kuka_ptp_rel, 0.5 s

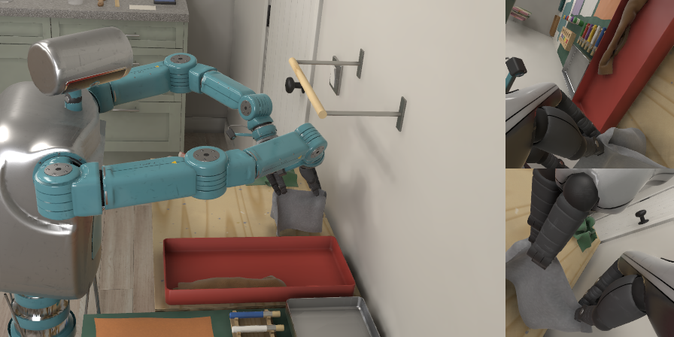R joints 104 -4 -87 27 113 -58 -72, 704 37 137, 37 0 -93, 1 100 0, 0, tips 14 37 125, 17 51 126, 4 49 125. L joints 110 28 -97 85 105 -46 -45, 608 37 136, 37 -1 -93, 1 100 0, 0, tips 12 -36 126, 17 -50 125, 3 -52 126. Torso joints 217. Base. Camera 241 -1516 1019, 17 87 -46, 99 -15 8

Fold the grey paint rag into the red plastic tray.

R: PTP_REL {A1 -0.08, A2 5.53, A3 0.06, A4 7.17, A5 -1.02, A6 0.54, A7 1.83}
L: PTP_REL {A1 1.31, A2 -3.75, A3 -1.77, A4 -1.67, A5 -0.28, A6 1.54, A7 2.83}
SET_torso({t1 -2.4})
